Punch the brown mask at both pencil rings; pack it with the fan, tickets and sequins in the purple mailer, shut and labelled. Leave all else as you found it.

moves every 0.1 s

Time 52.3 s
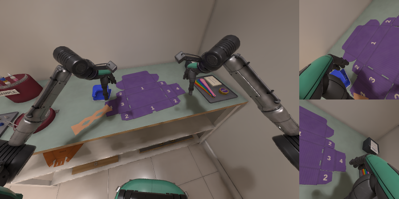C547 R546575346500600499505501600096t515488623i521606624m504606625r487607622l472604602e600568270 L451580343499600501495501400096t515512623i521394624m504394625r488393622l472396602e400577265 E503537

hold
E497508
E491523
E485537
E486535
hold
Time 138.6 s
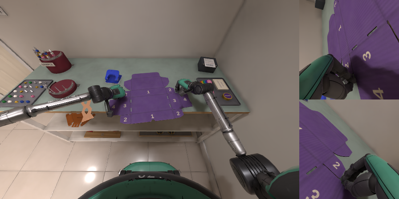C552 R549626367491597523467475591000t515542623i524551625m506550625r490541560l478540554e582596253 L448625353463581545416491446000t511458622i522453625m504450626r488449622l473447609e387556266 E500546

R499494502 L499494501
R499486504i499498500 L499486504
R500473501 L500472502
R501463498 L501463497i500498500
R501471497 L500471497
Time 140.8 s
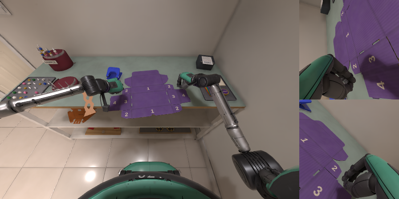C552 R549612367492597523466475591000t515542623i524550626m506550625r490541560l478540554e584595256 L449611353463581544416491446000t511458622i521451625m504450626r488449622l473447609e385551265 E500546

hold
hold
hold
L500497496
hold
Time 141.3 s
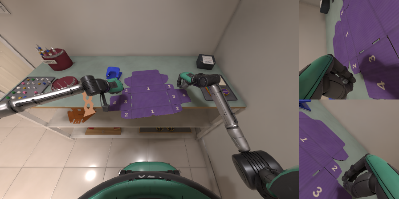C552 R549612367492597523466476591000t515542623i524550626m506550625r490541560l478540554e584595255 L449612353463582544416491446000t511458622i521451625m504450626r488449622l473447609e385551265 E500546

hold
hold
hold
hold
R487499484503498501500 L496497503495490492500t500501500m500500499r500499500
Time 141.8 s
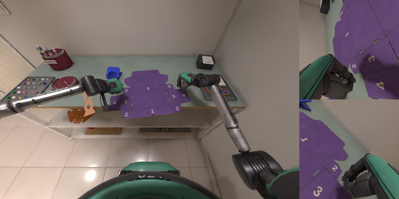C552 R549613366492597523466476591000t515542623i524550626m506550625r490541560l478540554e584595255 L449612353463582544416491446000t511458622i521451625m504450626r488449622l473447609e385551265 E500546

R474499470506496503500 L493496508490481485500t499510501i501490502m500492500r499491501l498492501
R468501464507495504500 L491497511488477482500t499523502i501481502m500481501r499480501l498483501
R468500465507494504500 L491497511489476481500t500527501i500474500m500477501r500477500l499480500
R469500465507494504500 L491497511489476481500t502519500m500485499r501485499l501483499
R469500465507495504500 L491498511488477482500t502508500i499489499m500490499r501491499l502490499
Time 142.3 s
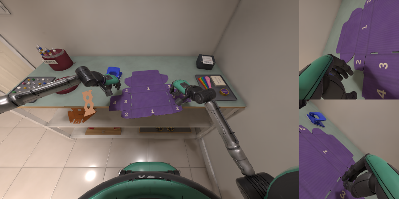C552 R533613350484593534460463584000t515542623i524550626m506550625r490541560l478540554e583600238 L445611357480597515443501418042t511484623i522427626m504427626r487426622l471426610e386551266 E500546

R469501465507495503500 L491498511488477482500l501494499
R469501465506494503500 L492498511489476481500t501499501m500497500
R469501465506494504500 L492499510489476481500t501499501
R470504467507495504500 L493500510488477482500
R476516473506496503500 L494500510488477482500t501499500e503501504
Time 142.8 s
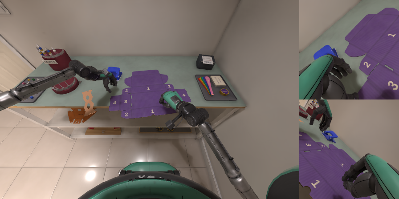C552 R517614332475587543456450575000t515542623i524550626m506550625r490541560l478540554e580601220 L442611361514599492482494402047t513485624i521423626m504423625r488422622l472420609e388553268 E500546

R483526481504497502500 L495500510489477482500t501499500e503501504
R492528490 L496501510489477482500t501499500e503503503
R497524497 L497502509489476481500t501499500
R500521500 L498503509488476481500
R500518500 L499503509488477482500
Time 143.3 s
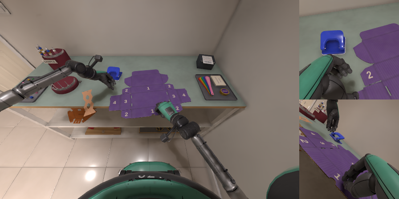C552 R512626327472585545455447572000t515542623i524550626m506550625r490541560l478540554e579600214 L441611366552584487519473405046t514484624i521423626m504423625r488422622l472420609e389555270 E500546

R500512500 L501504508489477482500
L501505508489477482500
L503504508488477481500
Rt500508498i499495498m500496498 L503504508488477481500
Rt501514495i498492496m499493496r500501499l500500499 L504505508489476482500
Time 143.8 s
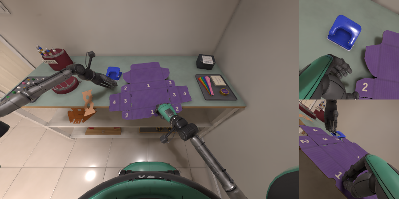C552 R512629327472585545455447572000t515542623i524550625m506550625r490541560l478540554e579600215 L444612371581559499540444427046t514484624i521423626m504423625r488422622l472420609e392559271 E500546

Rt502515494r500501498l500501498 L505506508489476482500
Rt502514495i497493497r500501497 L506505508488477481500e504505500
Rl500501498 L506505507489478482500
Rr500501498 L504503504493486489500
R501501500
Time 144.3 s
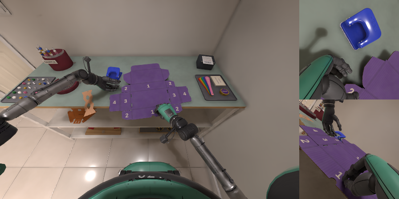C552 R512629327472585545455447572000t515545623i523551625m505549624r490543557l478542552e579600215 L447614375591535524542421456046t514484624i521423626m504423625r488422622l472420609e394562271 E500546

hold
hold
R501504500
R501507500
hold
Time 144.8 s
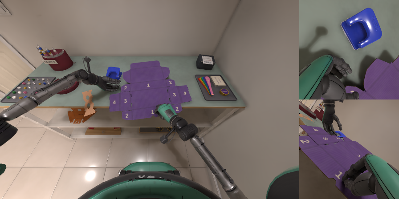C552 R512630327472585545455447572000t515545623i523551625m505550624r490543556l478542551e580600215 L447614375591535524542420456046t514484624i521423626m504423625r488422622l472420609e394562271 E500546

Rl500500499
hold
hold
R500501501
L507500502
